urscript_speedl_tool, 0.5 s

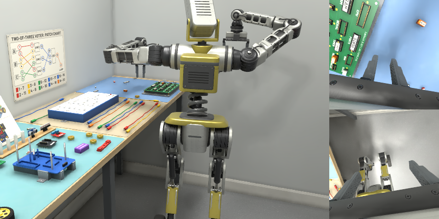R 394 269 1887, 1 100 0, 99 -1 -16, 110. L -143 450 2111, 0 100 1, -100 0 9, 29. Base. Camera 536, 1 30 95, 100 -2 0

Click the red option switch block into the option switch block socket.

speedl(in_tool([0.000, 0.000, 0.000, 0.00, 0.00, 0.00]), a=5) # right
rq_move(0) # right
speedl(in_tool([0.098, 0.274, -0.010, 0.01, 0.00, -0.45]), a=5) # left
rq_move(187) # left
set_base([0.000, 0.000, 0.000])
